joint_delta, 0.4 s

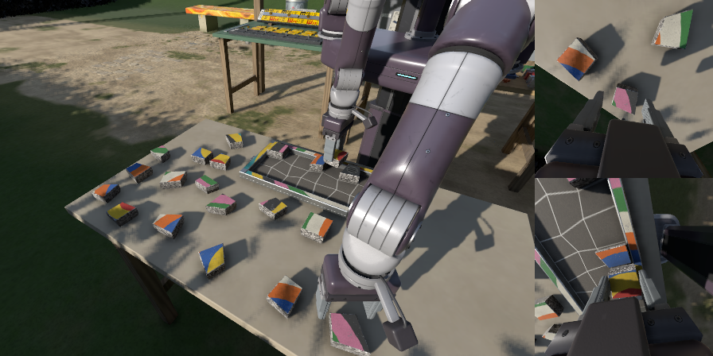R joints -43 36 45 113 0 -14 122, 225 -39 876, 0 0 -100, -98 -18 0, 53. L joints 7 77 6 55 0 42 -139, 582 252 873, 0 0 -100, -74 67 0, 70. Torso joints 830. Base. Camera 807 310 1322, -51 -57 -64, -74 67 -1

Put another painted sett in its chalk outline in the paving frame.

R496555507449497489500487 L508566489443500502497500 B500500500
